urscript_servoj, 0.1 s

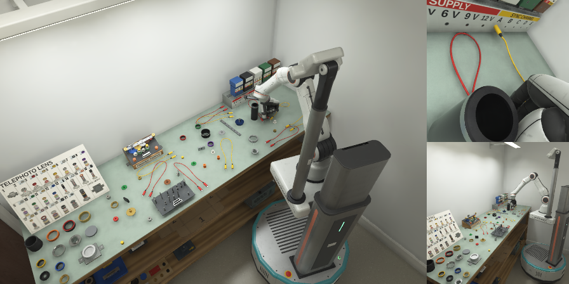R joints -10 31 109 -59 44 78, 625 15 820, -19 0 -98, 71 -69 -14, 0, tips 24 52 154, 26 80 156, 9 61 99, -14 57 89, -30 57 79. Torso joints 513. Base. Camera -701 666 2110, 68 -14 -72, -26 -96 -7
servoj([-0.1774, 0.5428, 1.8940, -1.0366, 0.7679, 1.3538])
rq_move(255)
set_thumb([0.024, 0.052, 0.154])
set_index([0.026, 0.080, 0.156])
set_middle([0.009, 0.061, 0.099])
set_ring([-0.014, 0.057, 0.089])
set_little([-0.030, 0.057, 0.079])
set_torso([0.513])
set_base([0.000, 0.000, 0.0000])

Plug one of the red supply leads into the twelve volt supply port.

servoj([-0.1775, 0.5443, 1.8933, -1.0342, 0.7681, 1.3509])
set_thumb([0.025, 0.063, 0.149])
set_index([0.027, 0.070, 0.151])
set_middle([0.009, 0.061, 0.096])
set_ring([-0.014, 0.058, 0.085])
set_little([-0.030, 0.058, 0.076])
set_base([0.000, 0.000, 0.0003])
